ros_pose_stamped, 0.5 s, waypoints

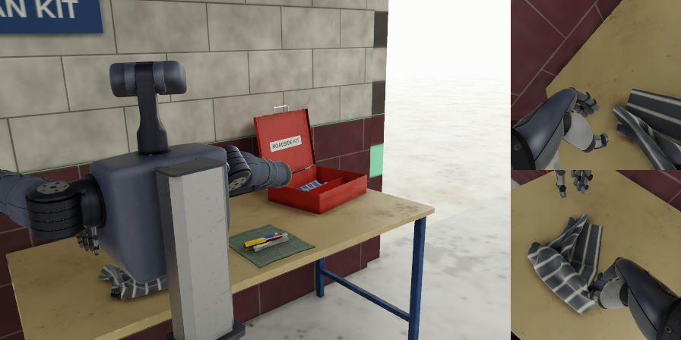R 325 -162 83, -38 25 -89, 92 10 -37, 0, tips 16 41 125, 22 50 125, 8 48 126, -13 47 121, -28 49 109. L 520 22 103, -14 8 -99, -96 24 15, 48, tips 15 -15 124, 21 -78 125, 4 -78 125, -12 -79 121, -28 -81 109. Base. Camera -832 430 697, 74 -62 -25, -65 -76 -4
right_pose: {position: {x: 0.3249, y: -0.1625, z: 0.0826}, orientation: {x: -0.668, y: -0.706, z: 0.040, w: 0.232}}
right_gripper: {position: 0.0000}
right_thumb: {thumb_x: 0.0162, thumb_y: 0.0406, thumb_z: 0.1247}
right_index: {index_x: 0.0218, index_y: 0.0495, index_z: 0.1254}
right_middle: {middle_x: 0.0079, middle_y: 0.0483, middle_z: 0.1263}
right_ring: {ring_x: -0.0127, ring_y: 0.0468, ring_z: 0.1214}
right_little: {little_x: -0.0276, little_y: 0.0486, little_z: 0.1094}
left_pose: {position: {x: 0.5198, y: 0.0221, z: 0.1035}, orientation: {x: 0.612, y: -0.787, z: -0.072, w: 0.031}}
left_gripper: {position: 0.0479}
left_thumb: {thumb_x: 0.0148, thumb_y: -0.0153, thumb_z: 0.1244}
left_index: {index_x: 0.0212, index_y: -0.0780, index_z: 0.1253}
left_middle: {middle_x: 0.0040, middle_y: -0.0783, middle_z: 0.1253}
left_ring: {ring_x: -0.0125, ring_y: -0.0788, ring_z: 0.1214}
left_little: {little_x: -0.0278, little_y: -0.0809, little_z: 0.1095}
base: {forward: 0.0000, left: 0.0000, turn_left: 0.000}

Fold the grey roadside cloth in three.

right_pose: {position: {x: 0.3248, y: -0.1622, z: 0.0827}, orientation: {x: -0.668, y: -0.706, z: 0.040, w: 0.232}}
right_thumb: {thumb_x: 0.0191, thumb_y: 0.0733, thumb_z: 0.1084}
right_index: {index_x: 0.0192, index_y: 0.0312, index_z: 0.1166}
right_middle: {middle_x: 0.0053, middle_y: 0.0387, middle_z: 0.1207}
right_little: {little_x: -0.0276, little_y: 0.0490, little_z: 0.1094}
left_pose: {position: {x: 0.5137, y: 0.0150, z: 0.0783}, orientation: {x: 0.597, y: -0.778, z: -0.183, w: 0.071}}
left_gripper: {position: 0.0483}
left_thumb: {thumb_x: 0.0149, thumb_y: -0.0158, thumb_z: 0.1244}
left_index: {index_x: 0.0212, index_y: -0.0777, index_z: 0.1253}
left_middle: {middle_x: 0.0041, middle_y: -0.0778, middle_z: 0.1253}
left_ring: {ring_x: -0.0125, ring_y: -0.0784, ring_z: 0.1214}
left_little: {little_x: -0.0278, little_y: -0.0806, little_z: 0.1094}
base: {forward: -0.0002, left: 0.0000, turn_left: 0.000}
